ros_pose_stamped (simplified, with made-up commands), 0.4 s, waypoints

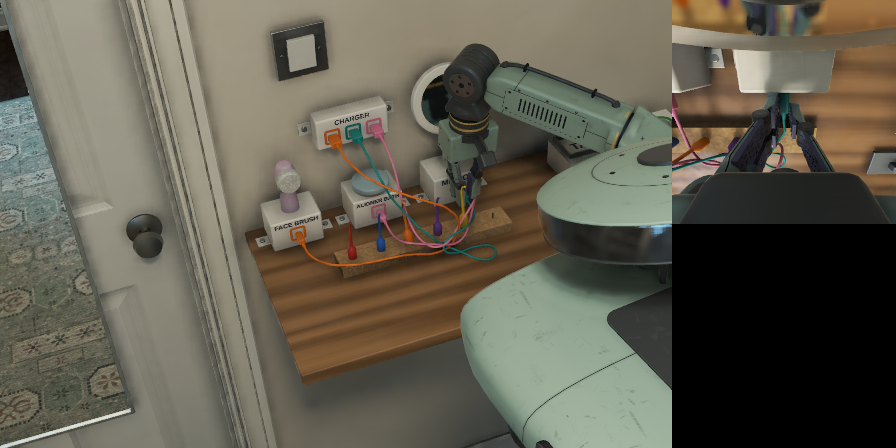R 731 -123 46, 12 -2 -99, -10 -99 0, 12. Base. Camera -370 500 1012, 73 -26 -63, -40 -91 -9
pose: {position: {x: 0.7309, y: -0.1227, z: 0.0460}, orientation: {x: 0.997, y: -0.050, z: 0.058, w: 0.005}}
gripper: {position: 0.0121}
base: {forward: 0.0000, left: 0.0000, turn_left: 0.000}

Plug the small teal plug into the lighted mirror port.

pose: {position: {x: 0.7374, y: -0.1233, z: 0.0451}, orientation: {x: 0.997, y: -0.049, z: 0.064, w: 0.003}}
gripper: {position: 0.0003}
base: {forward: -0.0001, left: 0.0000, turn_left: 0.000}
